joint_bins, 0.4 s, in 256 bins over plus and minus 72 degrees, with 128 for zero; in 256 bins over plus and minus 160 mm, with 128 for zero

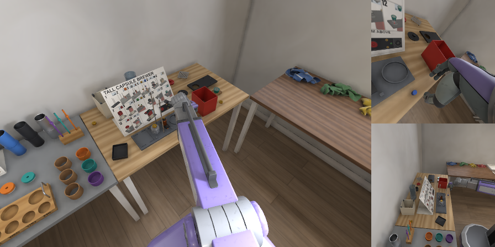R joints 21 82 72 -29 -55 51, 628 -285 138, 0 -1 -100, 48 -87 0, 43, tips 14 19 122, 24 76 123, 7 76 123, -8 31 78, -18 32 70. Torso joints 717. Base. Camera 21 127 894, 55 -36 -75, -55 -84 0

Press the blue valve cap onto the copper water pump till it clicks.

129 116 139 125 140 133 117 128 128 128 128 128 128 128 128 128 128 128 128 128 128 128 128 128 128 128
